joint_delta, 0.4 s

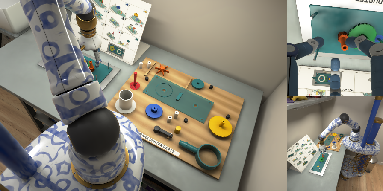R joints -62 49 -31 95 33 45 -50, 441 324 92, 1 0 -100, 40 91 0, 43, tips 0 -30 147, 25 14 147, -25 15 147. Torso joints 592. Base. Camera -103 -179 785, 56 24 -79, 48 -87 7

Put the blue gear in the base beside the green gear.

R530400468663504447422504t500499500i502502500m498501500 B500500500
